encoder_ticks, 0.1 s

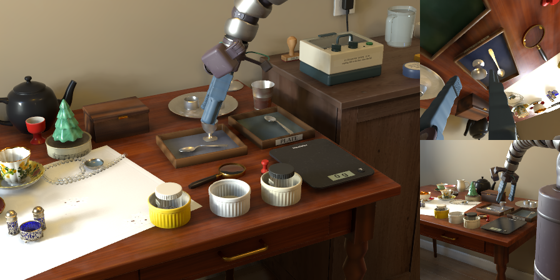R joints -17 30 11 3 17 20 -32, 827 86 827, 29 23 -93, -36 93 11, 79. Torso joints 238. Camera 260 1606 1515, 32 -85 -42, -94 -34 -3
1860,2391,2174,2086,2240,2281,1687,79,238

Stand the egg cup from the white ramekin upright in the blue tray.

1826,2362,2200,2110,2204,2276,1676,116,242
